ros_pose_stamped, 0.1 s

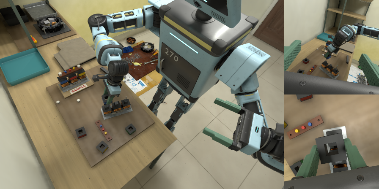R 460 -117 991, 31 -8 -95, -26 -97 -1, 46. L 343 312 1306, 33 -94 -7, -94 -33 -1, 110. Base. Camera 683 326 1709, -44 -40 -81, -76 64 10
right_pose: {position: {x: 0.4604, y: -0.1170, z: 0.9909}, orientation: {x: 0.978, y: -0.129, z: 0.161, w: 0.018}}
right_gripper: {position: 0.0457}
left_pose: {position: {x: 0.3427, y: 0.3123, z: 1.3058}, orientation: {x: 0.594, y: -0.426, z: 0.560, w: 0.391}}
left_gripper: {position: 0.1100}
base: {forward: 0.0000, left: 0.0000, turn_left: 0.000}

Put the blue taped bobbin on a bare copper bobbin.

right_pose: {position: {x: 0.4662, y: -0.1224, z: 0.9697}, orientation: {x: 0.975, y: -0.150, z: 0.160, w: 0.022}}
right_gripper: {position: 0.0349}
left_pose: {position: {x: 0.3427, y: 0.3126, z: 1.3055}, orientation: {x: 0.594, y: -0.426, z: 0.559, w: 0.391}}
base: {forward: -0.0002, left: -0.0002, turn_left: 0.000}
